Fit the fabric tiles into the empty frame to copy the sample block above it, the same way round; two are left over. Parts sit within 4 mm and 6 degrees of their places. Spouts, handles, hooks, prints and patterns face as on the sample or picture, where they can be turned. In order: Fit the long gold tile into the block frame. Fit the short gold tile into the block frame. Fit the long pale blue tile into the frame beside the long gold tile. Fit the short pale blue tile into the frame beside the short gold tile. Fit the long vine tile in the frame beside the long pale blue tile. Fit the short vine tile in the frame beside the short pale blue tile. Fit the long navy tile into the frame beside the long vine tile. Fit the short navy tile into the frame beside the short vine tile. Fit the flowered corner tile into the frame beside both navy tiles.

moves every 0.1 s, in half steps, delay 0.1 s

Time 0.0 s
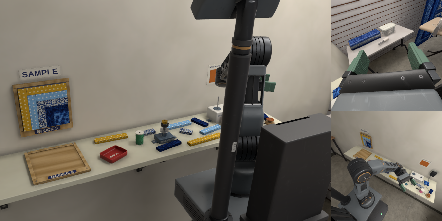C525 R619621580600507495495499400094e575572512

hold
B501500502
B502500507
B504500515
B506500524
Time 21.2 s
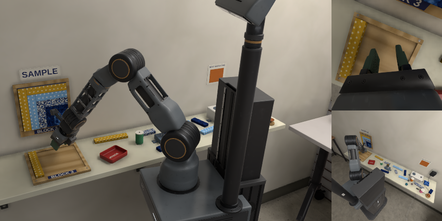C525 R402690565449581530543494590041e479587525

R578500565498456499500
R578504565498456499500
R577506565496456499500
R578510565496454499500
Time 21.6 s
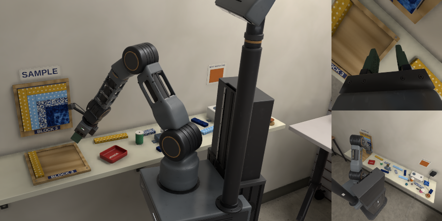C525 R416690576443581514517494598041e486586533

R578512565496454501500
R577512565496454501500
R575512562496454499500
R565514553497460497500
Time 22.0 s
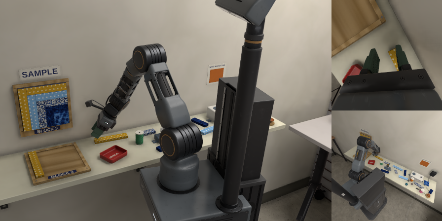C525 R433692590442581493483497599041e493590545

R551514538499468498500
R529512521498478499500
R510510507498488499500
R502506501499494498500
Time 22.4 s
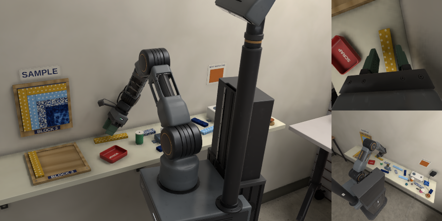C525 R444695598447582478460499592041e496596554

R498502499
R498500499500500500500
hold
hold
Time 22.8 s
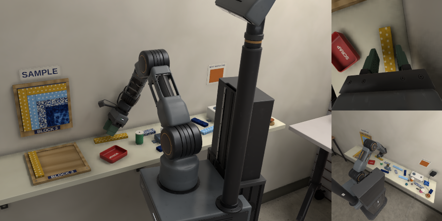C525 R444696598448582476458500591041e496597555

R500504500
R500510500
R500516500
R500520500
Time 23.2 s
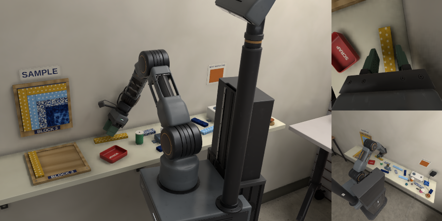C525 R444697598448582476458500591041e496598556

R500520500502502501500
R500516500
R501510498500500500500
R500506500
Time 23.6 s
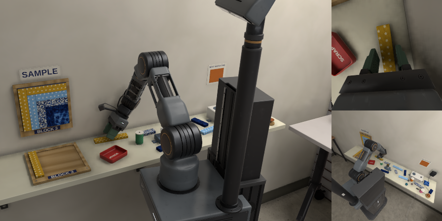C525 R444701598448582477459499591041e495599557

hold
hold
R500500500500500500487
hold
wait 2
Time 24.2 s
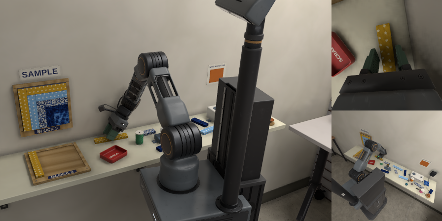C525 R444701598448582476458500591041e495600557

hold
hold
R500500500500500500496
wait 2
R500486500
R500472500502504501500
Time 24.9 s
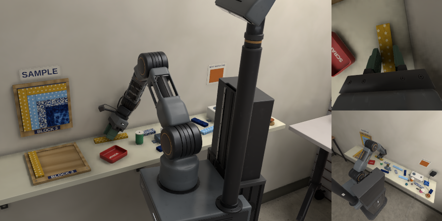C525 R444701598448582476458500591030e495600557

R499466498502520499500
R493468494502536499500
R486476483501548496500
R481484473501556496500
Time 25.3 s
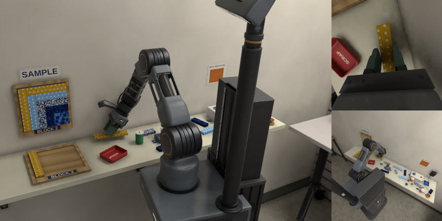C525 R443695598445583487475498597030e497592550

R477488466501558496500
R477490464501560496500
R476492463502558494500
R474494463502558494500
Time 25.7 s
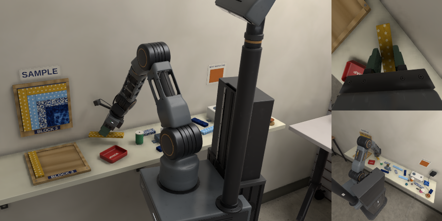C525 R439693592446584508512498599030e496587542

R472494462503558497500
R469494464505558497500
R467494465506558500500
R464496468506558500500
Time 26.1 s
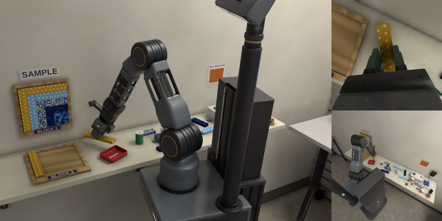C525 R433691584457585531551495586030e492583532

R463498472508558502500
R462500474508558502500
R461498476509558505500
R461498478508558507500
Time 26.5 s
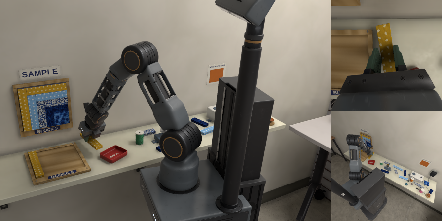C525 R424691577475582552585493552030e482585524

R460498482510556509500
R460500486510556509500
R462500487508556509500
R464502489507558511500
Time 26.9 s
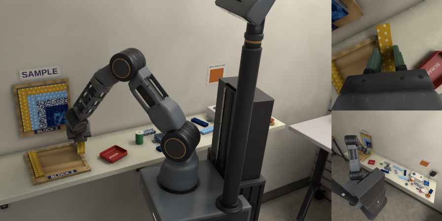C525 R416690574494577563599497513030e471592521

R463502491507558512500
R464502493507556512500
R464502493507556512500
R464502493504556514500
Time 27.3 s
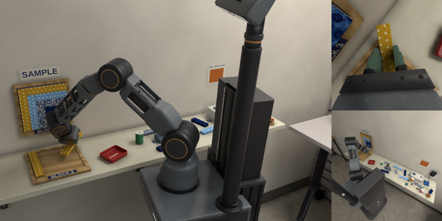C525 R408691572515574565596506472030e462602520

R464502495504556516500
R465504498504556516500
R466504496502556515500
R466506494499554516500
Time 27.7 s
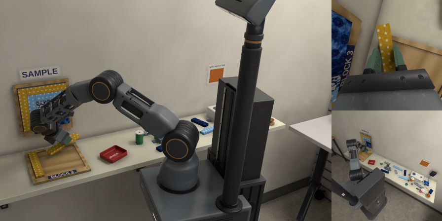C525 R401691571532575557575516436030e454614522

R472506496498546514500
R478506497498536512500
R488506498498524508500
R496506499499514504500
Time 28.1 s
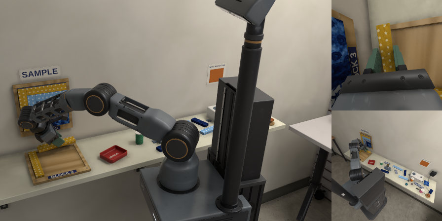C525 R396692570540579546552521417030e451623524

hold
hold
hold
R498506499
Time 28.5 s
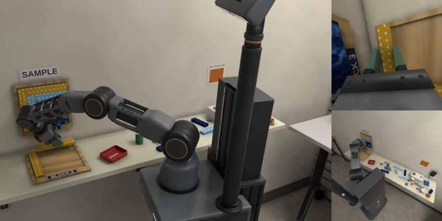C525 R395693570542580543546522414030e450626524

R498514499498500499500
R498518499
R500514500
R500514500
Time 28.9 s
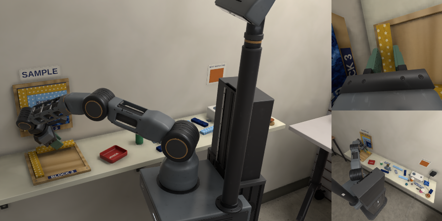C525 R395696570542580542546521414030e450628525

R498514501
R496512501
R498508501
hold
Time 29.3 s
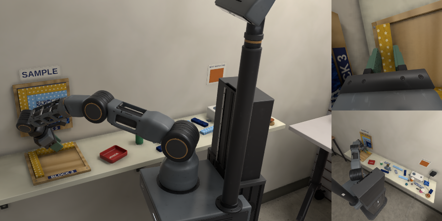C525 R394699570542580542546521414030e449630525

R499502502500500500510
R499500502500500500505
hold
hold
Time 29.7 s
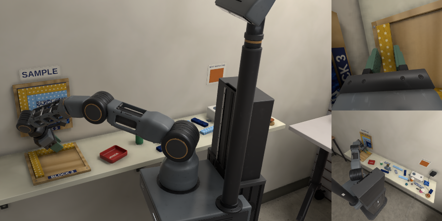C525 R394699571542580542547521414040e449631525

R500500500
R499500502
R496500505
hold
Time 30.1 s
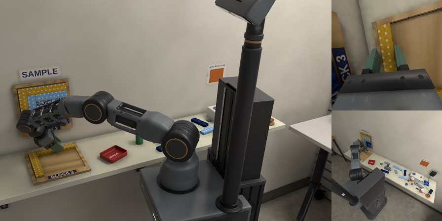C525 R394699571542580542547521414035e449631525

hold
hold
R501488498
R504474499500498500506
R525464508495496496500
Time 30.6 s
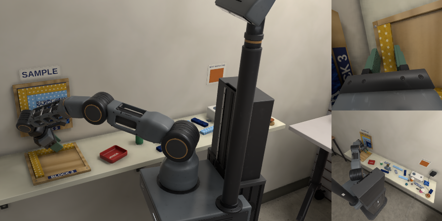C525 R394697571542580542547521414035e449629525

R549466517490494491500
R579472528485492487500
R598478534484492485500
R608482537481494486500
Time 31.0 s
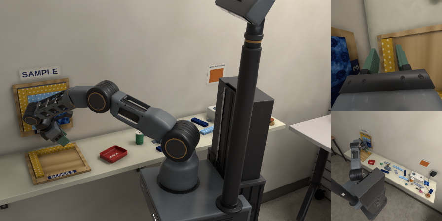C525 R406691575545581538552511415041e456614528

R608486537481494488500
R609488535482496490500
R610488535481498492500
R610488537482500497500
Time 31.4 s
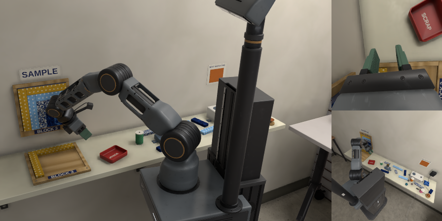C525 R426689581550581531555497417041e465604532

R607488539484502499500
R605490540485502502500
R606492543487504502500
R603492546490506505500
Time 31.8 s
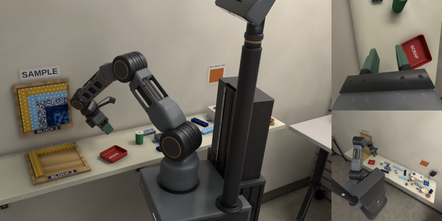C525 R449687589550584520555487418041e477595537

R601494547492506506500
R600494549493508508500
R601496553495508509500
R597496559497508510500
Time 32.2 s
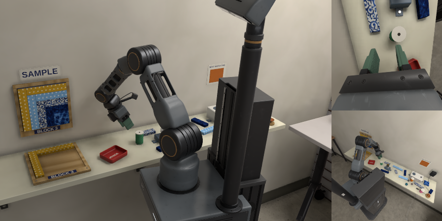C525 R471685599547587512552484416041e489590541

R594500562499508510500
R591500565503508511500
R590502567505506512500
R592504570507506511500
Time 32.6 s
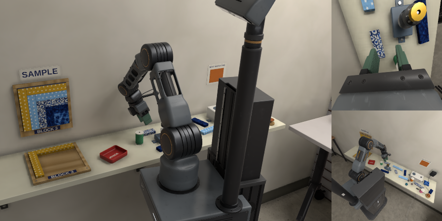C525 R494685613540591509548488413041e502588548

R590506569508504509500
R589510571508504509500
R589514571508502507500
R589518571509500505500
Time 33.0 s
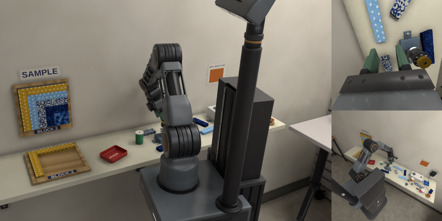C525 R513687627533593512546495411041e511592555

R586524568509498505500
R566532551507496504500
R544538534504496501500
R518532516500496500500
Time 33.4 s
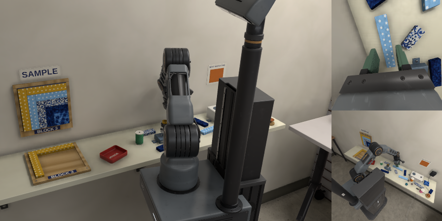C525 R528691638530594517547501412041e517597560

R505524506498496499500
R498512501
hold
hold
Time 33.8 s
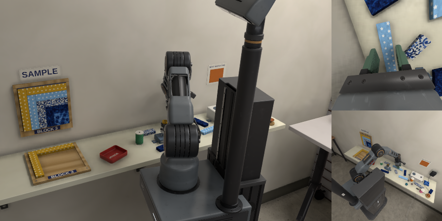C525 R530697640530594517549500413041e518600564

hold
R501504498
R501508498
R502514499
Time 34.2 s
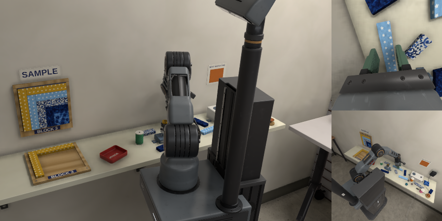C525 R530697640530594517549500413041e518600564

R502518499500498500500
R501518498
R500516500
R500510500
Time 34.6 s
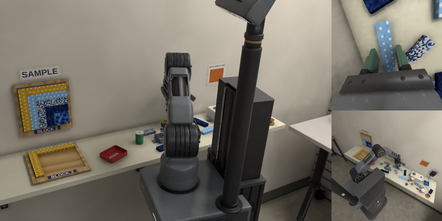C525 R531701640530594518550500413041e518602565

R500506500
hold
hold
R500500500500500500487
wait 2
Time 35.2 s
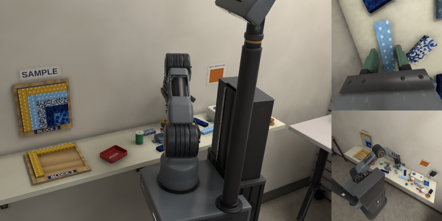C525 R531702640530594518550500413041e518602565

hold
hold
R500498500500500500496
hold
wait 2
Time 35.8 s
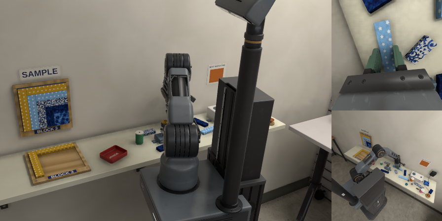C525 R531701640530594518550500413030e518602565

R500486500
R498468499500502500500
R497442497499510502500
R490426491498516501500
R466422473498522501500
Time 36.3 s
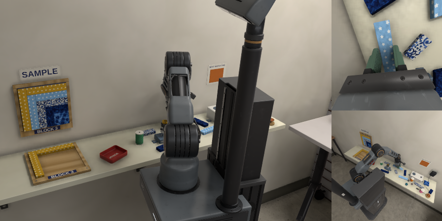C525 R530695640530594517547500412030e518599563

R439430454498526499500
R418442440496528499500
R411452434496530501500
R410462431496530501500
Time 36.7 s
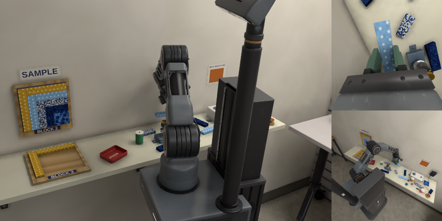C525 R517680630532594509529499404030e512590552

R409466429496528501500
R409470429496528501500
R407472428495528503500
R404474429498528501500
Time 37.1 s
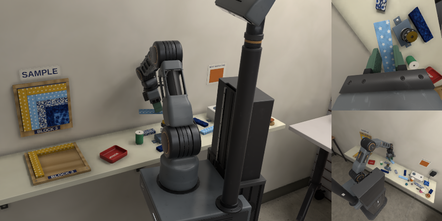C525 R498672616532595500508497400030e506585545

R402478429498530501500
R403484427496530501500
R405490427496528501500
R403498427496528501500
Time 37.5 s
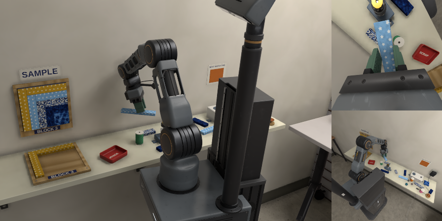C525 R481668603531595493490496401030e501584540

R403506427496528501500
R402512429498528501500
R402516429497530503500
R403520427497530503500
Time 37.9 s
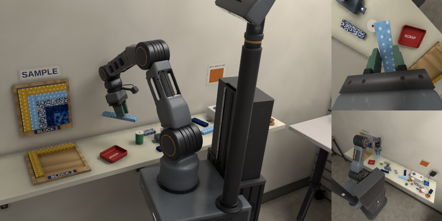C525 R461669588528595485471494404030e494584537

R403522427496530501500
R403522427496528501500
R404524429498528501500
R404526429498528501500
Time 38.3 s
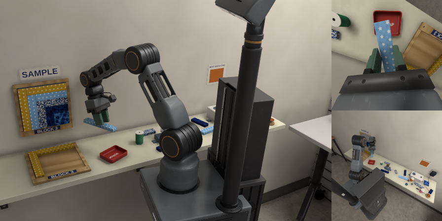C525 R438673572523594477450491414030e483589534

R404526429498530501500
R402526429497530503500
R402528429497530503500
R404530431498528501500
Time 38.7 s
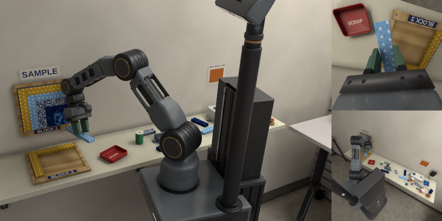C525 R421677559518594472435489425030e475593532

R404532431498528501500
R404536429498528501500
R410540433497528503500
R432548450497526503500
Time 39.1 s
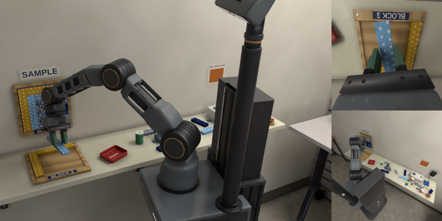C525 R401683545511594467422488439030e465602528

R460550473498520501500
R481540488499514502500
R493528496499508502500
hold
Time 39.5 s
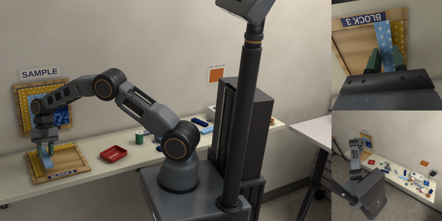C525 R391693538505593465414486452030e459610527

hold
R499500502
hold
R500502500
R502508501
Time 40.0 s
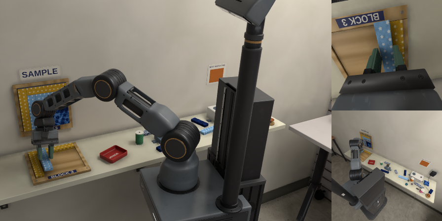C525 R391694538504593464413485452030e459610527

R502514501
R501516502
R499516502
R498514501
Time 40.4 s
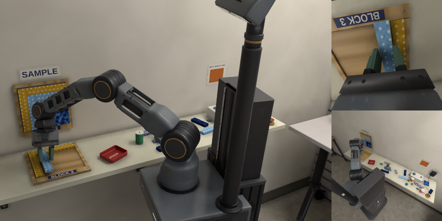C525 R391697538504593464413485452030e458611528

R496514501
R498512499
R498508499
R500504500
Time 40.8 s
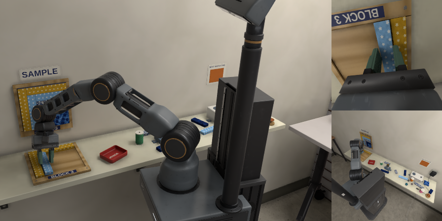C525 R391699538504593464413485452030e457613528

R500502500500500500510
R500502500501500498505
hold
R500500500500500500500
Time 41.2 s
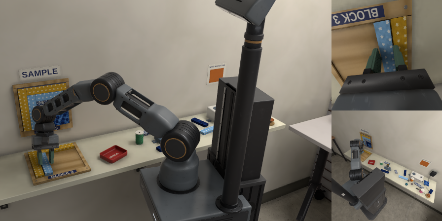C525 R390700538505593464413486452040e457614528

hold
hold
hold
hold
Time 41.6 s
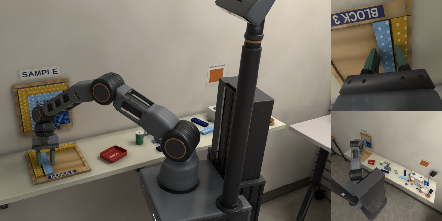C525 R391700538504593464413486452035e457613528

hold
R497500497
R495500496
hold
hold
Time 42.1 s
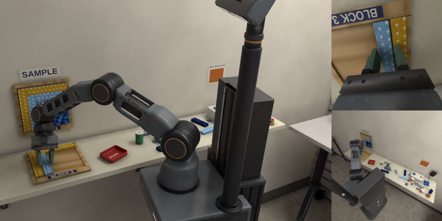C525 R390700538504593464413486452035e457614528

hold
R502488501
R508474502502498501506
R529466509506488502500
R554468516510478501500
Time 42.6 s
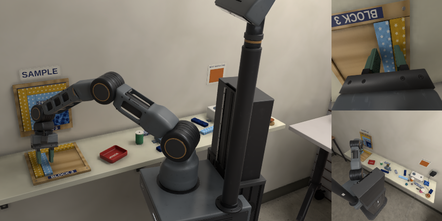C525 R390698538504593465414486452035e457612527

R582476525513472498500
R602484529514468494500
R614488530512466493500
R616490531511466493500
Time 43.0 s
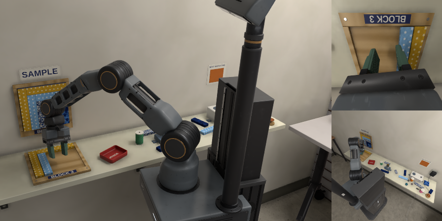C525 R409692543513596476426493433041e468597526

R615490533511466493500
R615490533509466492500
R617490533506466493500
R615490533506466493500
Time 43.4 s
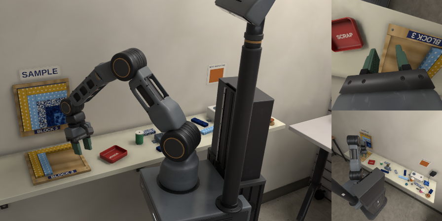C525 R430691548520597485442500419041e477589525

R614492532506468493500
R614492532506468493500
R615492535504470493500
R612490536502472492500
